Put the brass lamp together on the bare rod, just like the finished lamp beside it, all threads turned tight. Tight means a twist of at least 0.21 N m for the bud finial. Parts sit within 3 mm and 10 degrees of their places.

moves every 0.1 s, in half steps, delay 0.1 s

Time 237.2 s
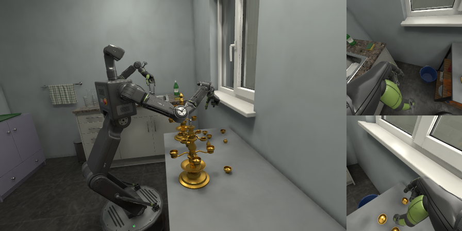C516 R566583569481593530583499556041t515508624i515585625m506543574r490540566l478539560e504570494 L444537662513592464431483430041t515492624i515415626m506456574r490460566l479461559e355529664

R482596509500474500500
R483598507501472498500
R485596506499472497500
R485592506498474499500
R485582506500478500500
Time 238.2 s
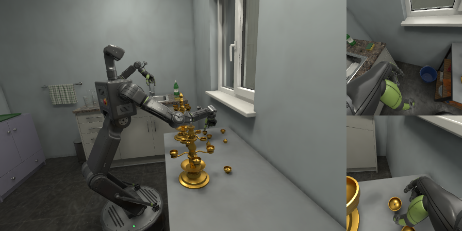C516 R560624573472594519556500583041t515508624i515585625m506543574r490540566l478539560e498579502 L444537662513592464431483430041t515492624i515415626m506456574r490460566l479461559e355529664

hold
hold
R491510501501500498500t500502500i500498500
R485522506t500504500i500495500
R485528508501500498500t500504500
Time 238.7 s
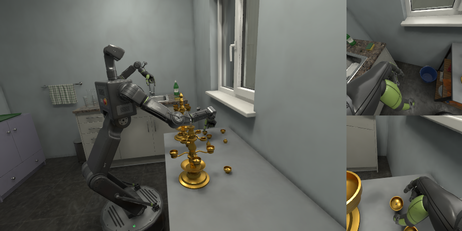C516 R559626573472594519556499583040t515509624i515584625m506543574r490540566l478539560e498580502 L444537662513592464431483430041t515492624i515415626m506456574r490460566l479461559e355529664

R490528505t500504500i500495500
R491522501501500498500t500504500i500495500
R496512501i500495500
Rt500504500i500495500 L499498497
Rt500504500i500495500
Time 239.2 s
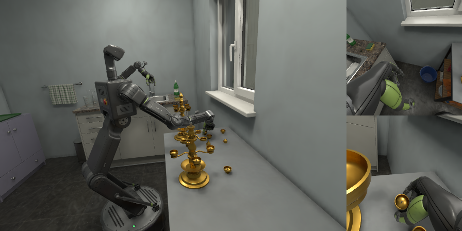C516 R557632575473594520555498583030t515515624i515576626m506543574r490540566l478539560e495583503 L444537662513592464431483430041t515492624i515415626m506456574r490460566l479461559e355529664

Rt500504500i500495500
R499498497t500504500i500495500
Rt500504500i500494500
Rt500502500i500497500
Rt500507499i501493498m500500499r500500499l501501499
Rt500512498i501489497m500500497r500500497l501500497
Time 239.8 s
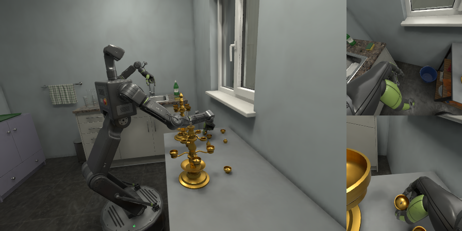C516 R557632575473594520556498583023t515518625i515570626m507543574r490540566l478539560e495583503 L444537662513592464431483430041t515492624i515415626m506456574r490460566l479461559e355529664

Rt500514498i501488497l501500497
Rt501514497i502487497m500500497r500500497l501500497
Rm500500497r500500497l501501497
Rm500500497
Ri501486497m500500497r500500497l500500498
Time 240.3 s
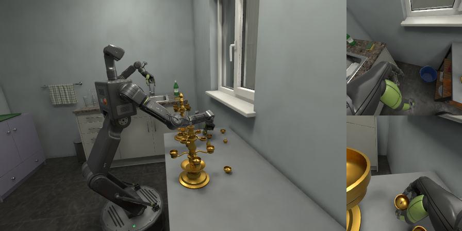C516 R557632575473594520556498583022t515520624i516570625m507543569r490540561l479540555e495583503 L444537662513592464431483430041t515492624i515415626m506456574r490460566l479461559e355529664

R498494499m500500497l500500498
R498490499m500500497r500501497l500500498
R499486497
R499486497m500501497l500501499
R498484499
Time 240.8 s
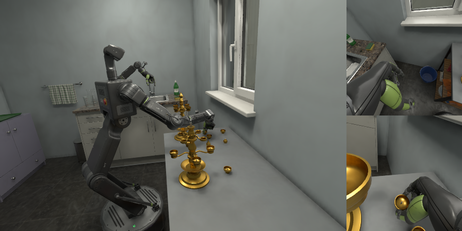C516 R557631575473594520556498583022t515520624i515570626m507544564r490541557l479540552e496582502 L444537662513592464431483430041t515492624i515415626m506456574r490460566l479461559e355529664

R499478497r499501499l500501499
R501470492500502500500
R504462487500504500500
R509452473500504500500r500502499l500501499
R511440459500506500500
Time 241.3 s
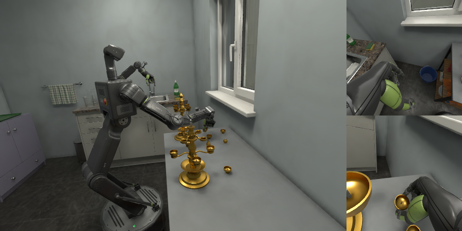C516 R558622572474594520557498582022t515520624i515570626m507544563r490542556l478541551e497581498 L444537662513592464431483430041t515492624i515415626m506456574r490460566l479461559e355529664

R516430444500508500500
R519424435499508502500
R521420429499508502500
R520420427500508500500
R518422426500508500500
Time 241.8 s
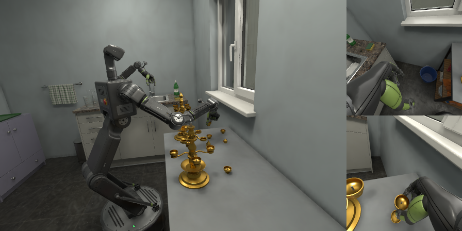C516 R563605557475594522563499578022t515520624i515570626m507544563r490543556l478542551e499577488 L444537662513592464431483430041t515492624i515415626m506456574r490460566l479461559e355529664

R518422426499510502500
R518422426499510502500
R517422423500508500500
R515422423500508500500
R512422424500508500500
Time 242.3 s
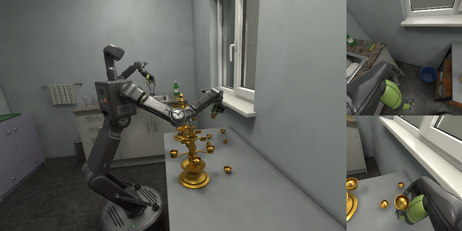C516 R568584536477594524569499572022t515520624i515570626m507544563r490543556l478542551e501568476 L444537662513592464431483430041t515492624i515415626m506456574r490460566l479461559e355529664

R512422424500508500500
R510422423500510500500e507452466
R508422423499510502500
R506420424499508502500
R505420426500508500500
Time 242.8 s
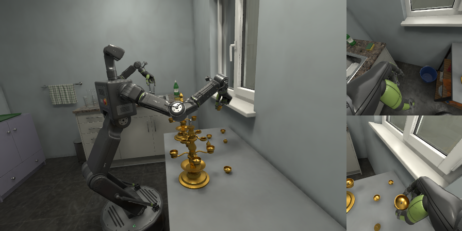C516 R571564516478594526575499566022t515520624i515570626m507544563r490543556l478542551e502556467 L444537662513592464431483430041t515492624i515415626m506456574r490460566l479461559e355529664

R503422427500510500500
R500430435500508500500
R499440445500506500500
R497452457500506500500
R497462470
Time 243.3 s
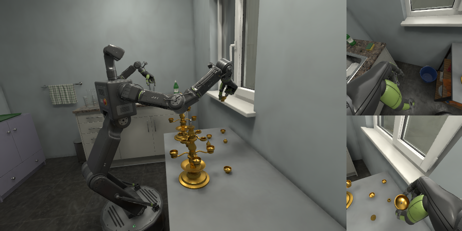C516 R573546498480594528580499560022t515520624i515570626m507544563r490543556l478542551e503545463 L444537662513592464431483430041t515492624i515415626m506456574r490460566l479461559e355529664

R497478484498502499500
hold
hold
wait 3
R495496503
hold
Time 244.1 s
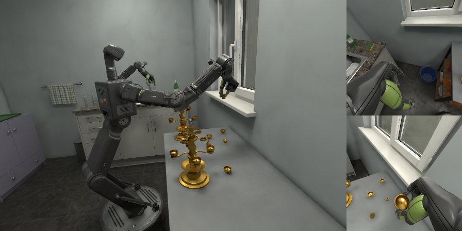C516 R573542495481594528581499559022t515520624i515570626m507544563r490543556l478542551e504542462 L444537662513592464431483430041t515492624i515415626m506456574r490460566l479461559e355529664

hold
hold
B500501497
B502504488
B504509474
B506514460
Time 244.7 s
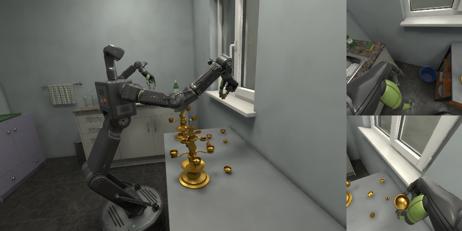C516 R572542493481594528581499558022t515520624i515570626m507544563r490543556l478542551e502542461 L446537661513593464430483430041t515492624i515415626m506456574r490460566l479461559e356529665

B508517449
B509520439
B510523432
B511524427
B512525425
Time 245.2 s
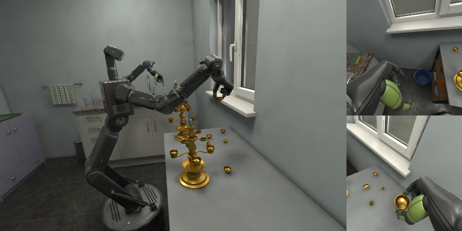C516 R555542466488594531592499538022t515520624i515570626m507544563r490543556l478542551e477542449 L470537658504592462416483448041t515492624i515415626m506456574r490460566l479461559e388529683

B512525426
B512524429
B511521435
B509519443
B507515453
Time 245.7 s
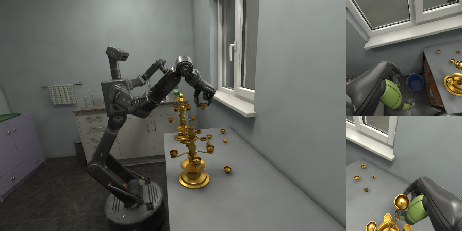C516 R531542442496594533599499515022t515520624i515570626m507544563r490543556l478542551e455542444 L495537649495592462406483470041t515492624i515415626m506456574r490460566l479461559e417529692

B505511465
B503507479
hold
hold
hold
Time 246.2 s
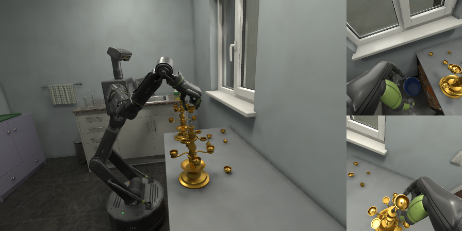C516 R518542432500594534600499503022t515520624i515570626m507544563r490543556l478542551e442542443 L506537642491592463403483481041t515492624i515415626m506456574r490460566l479461559e433529694

hold
hold
hold
R488504492
R476516475
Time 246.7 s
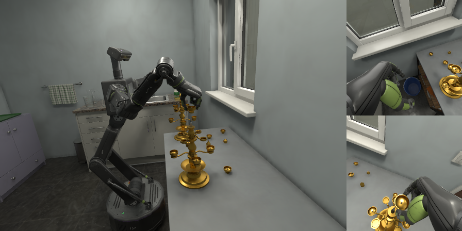C516 R518542432499594534600499504022t515520624i515570626m507544563r490543556l478542551e443542443 L506537642491592463403483480041t515492624i515415626m506456574r490460566l479461559e433529694

R466530462
R463544459502500501500
R462560456
R464570455
R467564458
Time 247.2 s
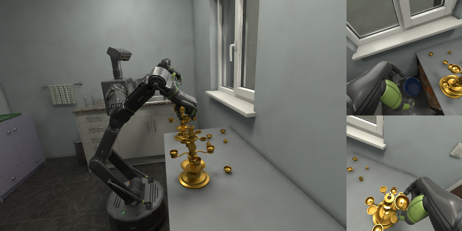C516 R511553422499594534600500504022t515520624i515570626m507544563r490543556l478542551e434545440 L505537642491592463403483480041t515492624i515415626m506456574r490460566l479461559e433529694

R473552466
R480538479
R487528489
R490514497
hold
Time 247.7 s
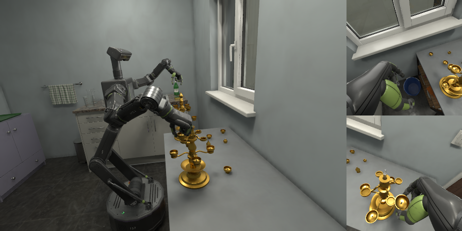C516 R505567414499594534600500504022t515520624i515570626m507544563r490543556l478542551e428549439 L505537642491592463403483480041t515492624i515415626m506456574r490460566l479461559e433529694

R497496503
hold
R499498504
R500498513
R503498522501498498500
R505498529499498496500
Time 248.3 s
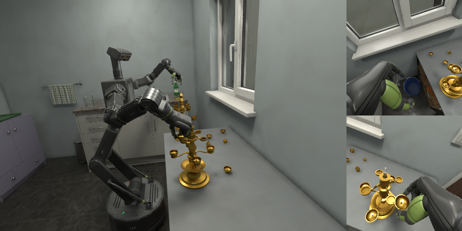C516 R505568414499594534600500504022t515520624i515570626m507544563r490543556l478542551e428549439 L506537642491592463403483480041t515492624i515415626m506456574r490460566l479461559e433529694

R506500533
R505504531499500497500
R504504527501500496500
R501504515
R498506506
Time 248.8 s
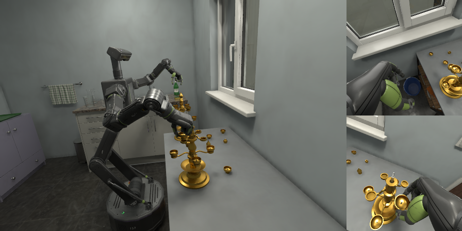C516 R507569422501594534600497504022t515520624i515570626m507544563r490543556l478542551e426555440 L505537642491592463403483480041t515492624i515415626m506456574r490460566l479461559e433529694

R497510501
R497512503
R497512503
R497508501
R497504501
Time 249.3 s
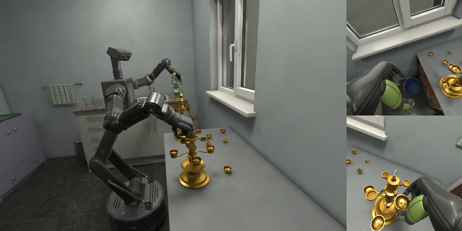C516 R507572422502594534600496504022t515520624i515569626m507544563r490543556l478542551e425557441 L505537642491592463403483480041t515492624i515415626m506456574r490460566l479461559e433529694

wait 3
Rt501507499i501493498
Rt499500500i500499500
Rt500498500i500502500
Rt500496500i500504500
Rt500490500i500512500m500499503r500499502l500499501
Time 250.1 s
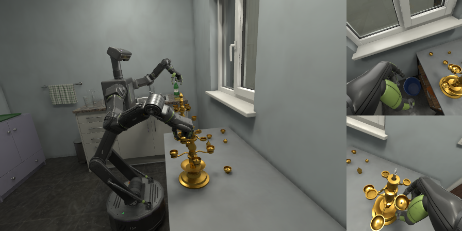C516 R507573422502594534600496504025t515518624i515571626m507544563r490543556l478542551e425558441 L505537642491592463403483480041t515492624i515415626m506456574r490460566l479461559e433529694

Rt500488500i500515500m500500506r500496504l501498505
Rt500494500i500510500m500499507r500499505l500499504
Rm500500506r500499503l501498504
Rm500500505r500501504l501499504
Rl501499504
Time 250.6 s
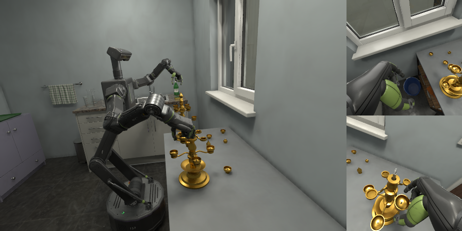C516 R507573422502594534600496504042t515508624i515586626m507543571r490541561l478540555e425558441 L505537642491592463403483480041t515492624i515415626m506456574r490460566l479461559e433529694

Rr500500503
Rr500500502
R499490502l500500501
R501478498r500499501
R502464501r500499501
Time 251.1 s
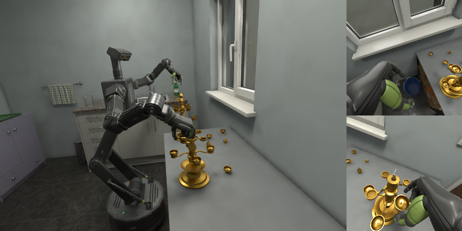C516 R508572422502594534600497504041t515508624i515586626m507544574r490541565l479539559e425557441 L505537642491592463403483480041t515492624i515415626m506456574r490460566l479461559e433529694

R508452507
R516448522
R524452542497500501500
R534464564
R541476581500502500500
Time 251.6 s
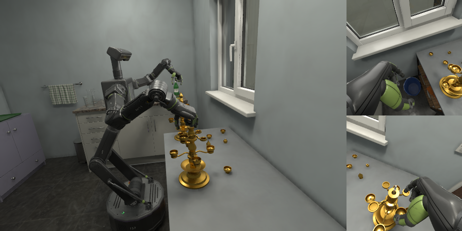C516 R512561428501594533600497504041t515508624i515586626m507544574r490540566l479539560e429551440 L505537642491592463403483480041t515492624i515415626m506456574r490460566l479461559e433529694

R546492593
R544502596
R542512596500500500500
R540520595
R539528595
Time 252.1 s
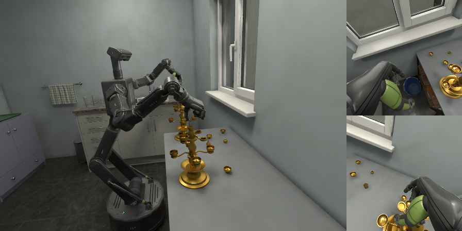C516 R525561452501594533600498504041t515508624i515586626m507544574r490540566l479539560e436556444 L506537642491592463403483480041t515492624i515415626m506456574r490460566l479461559e433529694

R537534592502498501500
R536540590502496501500
R535546587500496500500
R533548585500496500500
R532552584500496500500
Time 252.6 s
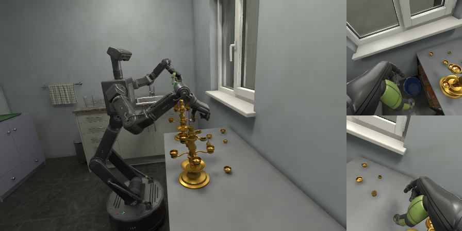C516 R536574479499594534600499507041t515508624i515586626m507544574r490540566l479539560e447566454 L506537642491592463403483480041t515492624i515415626m506456574r490460566l479461559e433529694

R532554584501496498500
R530556583501496498500
R530556583500496500500
R530554583500494500500
R530552583
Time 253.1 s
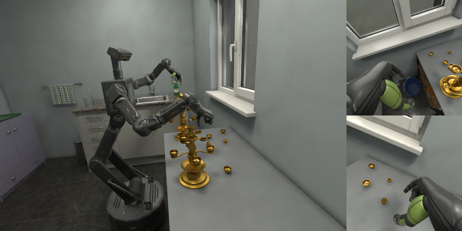C516 R544588500497594534599499511041t515508624i515586626m507544574r490540566l479539560e453573463 L505537642491592463403483480041t515492624i515415626m506456574r490460566l479461559e433529694

R527552585500496500500
R527552585500496500500
R529552585500496500500
R529552585
R527552585501498498500
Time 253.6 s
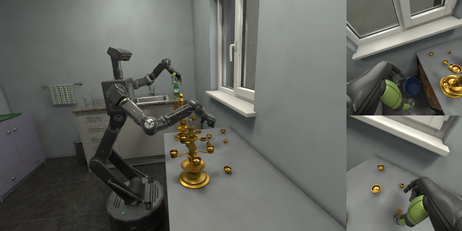C516 R553603523495594534599500515041t515508624i515586626m507544574r490540566l479539560e460578478 L505537642491592463403483480041t515492624i515415626m506456574r490460566l479461559e433529694

R526550582501496498500
R526552582
R522550574498498499500
R517544562498498499500
R512538548500498500500
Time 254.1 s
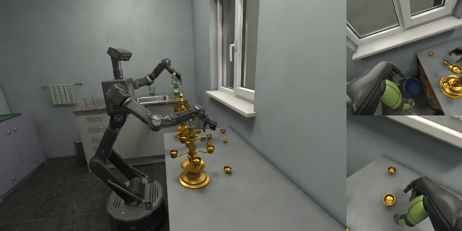C516 R560617545494594534598500518041t515508624i515586626m507544574r490540566l479539560e467580496 L506537642491592463403483480041t515492624i515415626m506456574r490460566l479461559e433529694

R507532532
R501522517
R498510506501498498500
hold
hold
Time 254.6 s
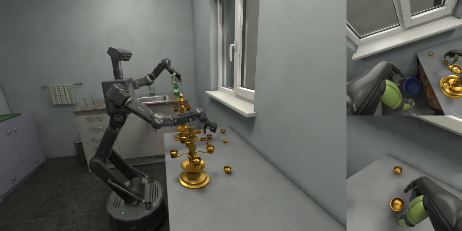C516 R562624551493594534598500519041t515508624i515586626m507544574r490540566l479539560e469580504 L505537642491592463403483480041t515492624i515415626m506456574r490460566l479461559e433529694

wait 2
R497498495
R498498493
hold
R499496497
hold
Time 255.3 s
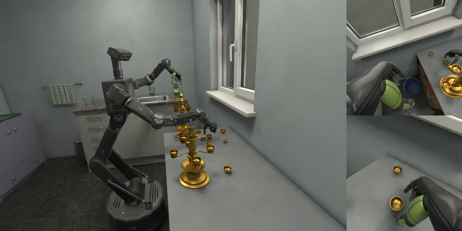C516 R562624551493594534598500519041t515508624i515586626m507544574r490540566l479539560e469580504 L505537642491592463403483480041t515492624i515415626m506456574r490460566l479461559e433529694

hold
R496510507t500505500i500496500
R494524513499500497500
R494532513i500496500
R497528510t500503500i500496500
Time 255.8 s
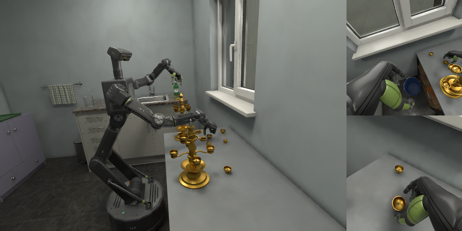C516 R561628553494594533598499519036t515512624i515582626m507544574r490540566l479539560e469581505 L505537642491592463403483480041t515492624i515415626m506456574r490460566l479461559e433529694

R497520503501500498500t500503500i500495500
R497512501t500503500i500495500
Rt500504500i500494500
Rt500504500i500494500
Rt500504500i500494500
